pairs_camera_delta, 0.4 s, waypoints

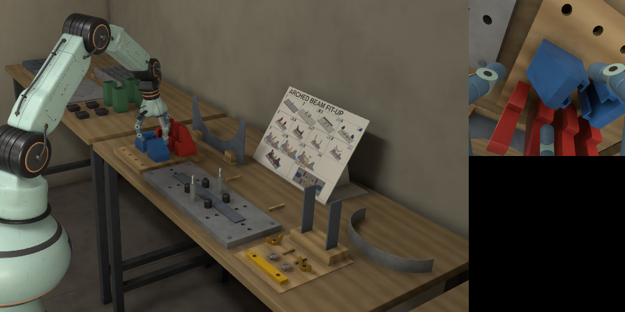R -271 -72 1988, 10 88 47, -56 -34 76, 96, tips 0 -56 147, 48 28 147, -48 28 147. Base. Camera 1706, 4 -92 -40

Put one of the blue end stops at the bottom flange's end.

position x=-1 y=-1 z=+5 rotation rx=+0.5 ry=-0.5 rz=-0.3 grip=+1 thumb thumb_x=+0 thumb_y=+0 thumb_z=+0 index index_x=+0 index_y=+0 index_z=+0 middle middle_x=+0 middle_y=+0 middle_z=+0
